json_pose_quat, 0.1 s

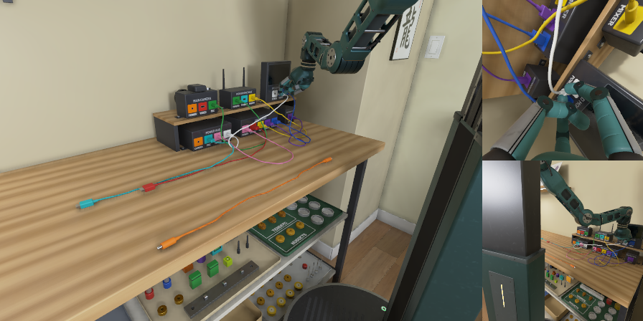R 464 -463 149, 65 -27 -71, 65 -27 71, 20, tips 0 29 105, 11 6 151, -12 7 151. Base. Camera 137 683 370, 38 -82 -42, -90 -43 1
{"arm": {"position": [0.464, -0.463, 0.149], "rotation": [0.319, 0.769, 0.512, 0.212], "gripper": 0.020, "thumb": [0.000, 0.029, 0.105], "index": [0.011, 0.006, 0.151], "middle": [-0.012, 0.007, 0.151]}, "base": [0.000, 0.000, 0.000]}

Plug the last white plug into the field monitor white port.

{"arm": {"gripper": 0.006, "index": [-0.002, -0.001, 0.144], "middle": [0.000, 0.000, 0.146]}, "base": [0.000, 0.000, 0.001]}
